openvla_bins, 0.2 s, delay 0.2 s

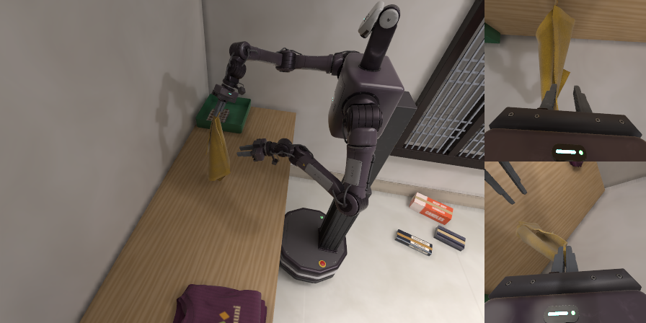R -114 -215 1121, -43 84 32, -63 -2 -78, 3. L -6 -49 1184, -90 6 44, -29 67 -69, 33. Base. Camera 1145, 2 -71 -70

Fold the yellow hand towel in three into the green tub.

128 128 128 128 128 128 0 121 137 119 127 146 146 76 128 128 128
